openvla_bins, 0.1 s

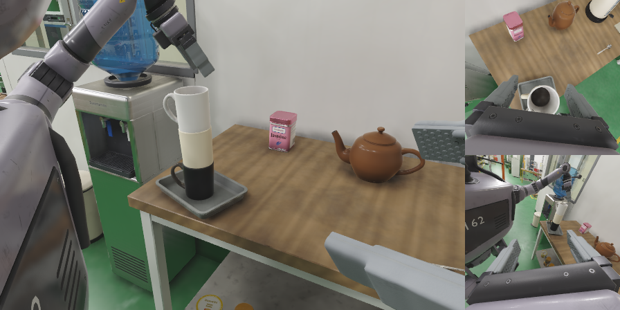R 102 24 204, -55 -10 83, 67 -65 36, 94. L -74 -205 765, 53 68 51, 34 38 -86, 94. Camera 488, -1 -90 -44

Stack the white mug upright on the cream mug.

128 128 128 128 128 128 255 134 117 137 128 128 128 255
